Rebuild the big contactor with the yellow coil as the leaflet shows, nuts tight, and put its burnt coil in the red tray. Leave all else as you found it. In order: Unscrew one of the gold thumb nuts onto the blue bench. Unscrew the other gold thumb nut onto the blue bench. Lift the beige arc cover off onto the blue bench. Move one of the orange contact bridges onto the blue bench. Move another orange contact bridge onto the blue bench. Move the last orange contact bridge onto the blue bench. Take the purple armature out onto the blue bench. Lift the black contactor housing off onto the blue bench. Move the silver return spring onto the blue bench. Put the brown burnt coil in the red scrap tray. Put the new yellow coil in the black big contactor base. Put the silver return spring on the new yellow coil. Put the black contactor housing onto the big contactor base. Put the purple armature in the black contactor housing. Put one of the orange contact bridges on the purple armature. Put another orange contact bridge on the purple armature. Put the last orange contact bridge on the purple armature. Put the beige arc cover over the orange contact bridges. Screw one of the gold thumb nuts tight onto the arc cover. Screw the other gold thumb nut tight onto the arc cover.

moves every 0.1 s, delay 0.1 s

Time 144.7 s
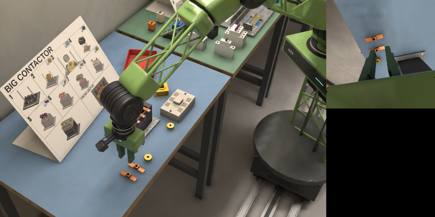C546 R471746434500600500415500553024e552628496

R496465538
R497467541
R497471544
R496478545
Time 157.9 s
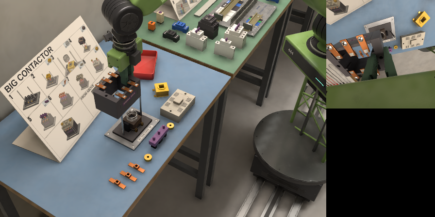C546 R471708479500600501553499585016e563596527

R472522463
R475529466
R478537472
R482542477
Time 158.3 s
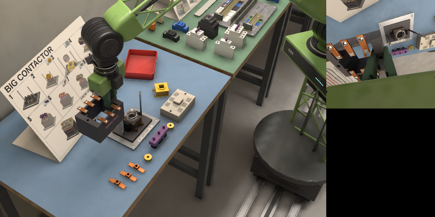C546 R457718461500600501553499585016e552612516

R486547483
R490548487
R494546492
R497541496
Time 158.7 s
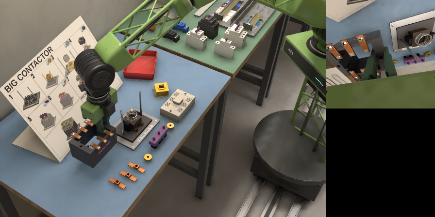C546 R452738454500600501553499585016e544628509

R499529499
R500518500
R500507500
R500502500499500500510
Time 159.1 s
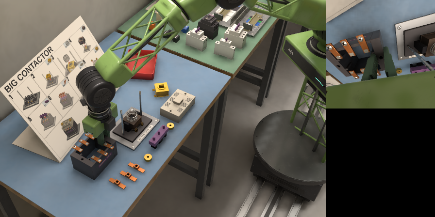C546 R451750454500600500553500585016e540635506

R500500501500501500508
hold
R500499500500500500500
hold
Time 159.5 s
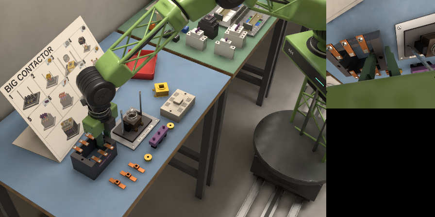C546 R451750454500600500554500584025e540635506

hold
hold
R501488500
R501473500500499500500
R503459503500492500500
